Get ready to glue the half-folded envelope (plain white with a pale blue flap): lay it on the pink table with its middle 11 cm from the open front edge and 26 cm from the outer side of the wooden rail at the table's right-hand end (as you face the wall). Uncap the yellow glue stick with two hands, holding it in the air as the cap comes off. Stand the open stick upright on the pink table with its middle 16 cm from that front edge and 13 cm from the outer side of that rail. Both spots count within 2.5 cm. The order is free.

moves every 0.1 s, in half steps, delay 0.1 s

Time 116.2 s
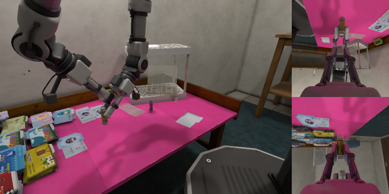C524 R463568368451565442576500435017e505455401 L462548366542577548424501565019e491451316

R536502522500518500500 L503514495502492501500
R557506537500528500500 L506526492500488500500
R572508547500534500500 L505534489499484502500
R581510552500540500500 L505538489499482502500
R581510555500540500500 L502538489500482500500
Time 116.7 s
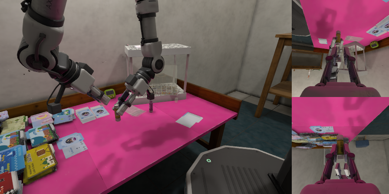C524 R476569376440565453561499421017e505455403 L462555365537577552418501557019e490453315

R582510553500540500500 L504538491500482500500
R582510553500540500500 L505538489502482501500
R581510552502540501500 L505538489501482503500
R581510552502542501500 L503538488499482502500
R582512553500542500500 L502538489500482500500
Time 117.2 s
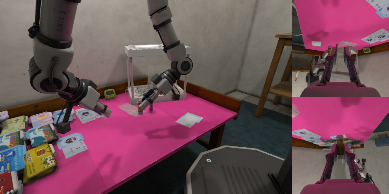C524 R494572389428565475533499406017e507462406 L463564362529576558411500545019e491459312

R582512553500540500500 L502536489500482500500
R582510553500540500500 L505538489500482500500
R584510555500542500500 L505538489499482502500
R583510552502542501500 L504536491501482503500
R583510552502542501500 L504534491502482501500
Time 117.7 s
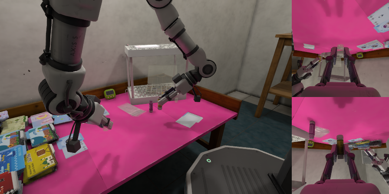C524 R516574403424565502497499400017e512475409 L463574360520577561405501530019e492466309

R583510552499540502500 L502534489500480500500
R585510553499540502500 L502532489500482500500
R582510553500542500500 L505532489499486502500
R582510553500542500500 L506536487499490502500
R583512552500542500500 L507542483500492500500
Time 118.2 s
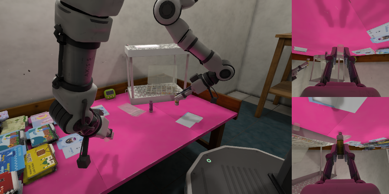C524 R539577418431565531459499409017e519488411 L464585357509577564401500514019e494473307

R583512552502542501500 L506542480502492501500
R582512551502542501500 L505534482
R580514550500540500500 L505528486500496500500
R578524548498540499500 L504524493
R573536545500538500500 L504524498
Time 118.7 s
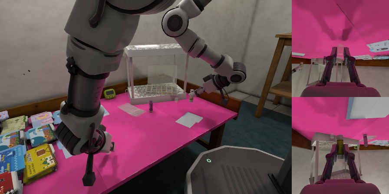C524 R560580432445565553430500428017e527498414 L465594353507576564400500510019e498484304

R560544536500532500500 L501518498
R544546525500524500500 L501512498
R523540513
R508532503
R501520498498502499500
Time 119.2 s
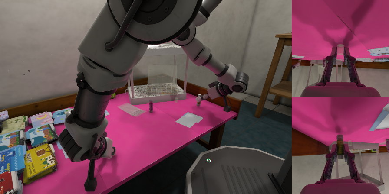C524 R571591439457564563417500444017e535506416 L465598353506576564400500509019e503492302

R501512498
hold
hold
hold
R500500500500500500528 L503498499500500500527
hold
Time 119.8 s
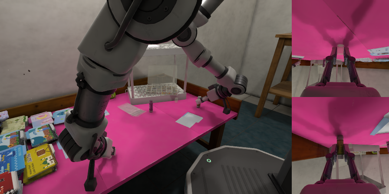C524 R571593439458565563417500445017e536507415 L465598353506576564400500509019e503491302

hold
R501498498
R506492492 L500488493
R513480480 L499474480
R520460470 L499452470
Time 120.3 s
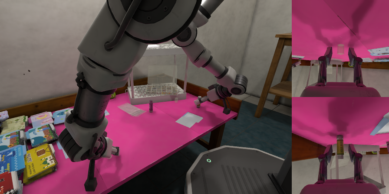C524 R572593438458565563417500445045e536507415 L465598353506576564400500509046e502490302

R524436465 L499428463
R521418469500500500540 L499410466500500500540
R516410477502498501540 L500404476500500500540
R510416485502498501540 L502410487500502500540
R506432492502500501529 L503428492500502500539
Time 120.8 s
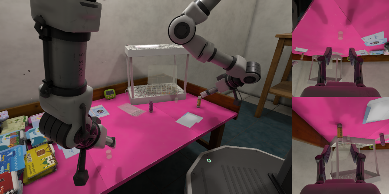C524 R576579431458566563417500445057e532504408 L464583345505576564400500508049e489465301

R503454495 L502452494
R501478498 L502476497
hold
hold
hold
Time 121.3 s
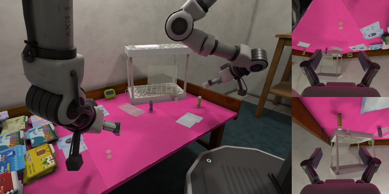C524 R577567430458565563417500444096e529501405 L464569344505577564400499509096e486453302

R503498499
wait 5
L500500500
hold
hold
hold
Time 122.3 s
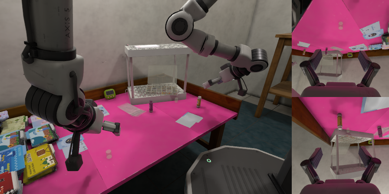C524 R577567430458565563417500444096e529501405 L464570344506577564400500509096e486454302

hold
hold
hold
hold
hold
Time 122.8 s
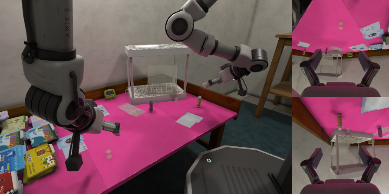C524 R577567430458565563417500444096e529501405 L464570344506577564400500509096e486454302

hold
hold
hold
hold
hold
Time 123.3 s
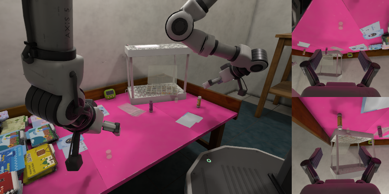C524 R577567430458565563417500444096e529501405 L464570344506577564400500509096e486454302

done
